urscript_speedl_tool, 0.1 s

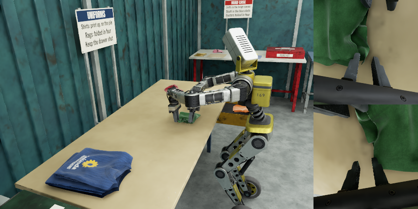R 196 765 1579, -23 94 -27, 41 34 85, 26. L 102 772 1622, 11 99 0, -46 5 -89, 26. Base. Camera 1620, -2 37 93, 100 5 0

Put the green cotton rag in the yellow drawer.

speedl(in_tool([0.000, -0.018, -0.057, 0.03, -0.02, 0.00]), a=5) # right
rq_move(195) # right
speedl(in_tool([0.000, -0.001, -0.060, 0.00, 0.00, 0.00]), a=5) # left
rq_move(195) # left
set_base([0.000, 0.000, 0.00])
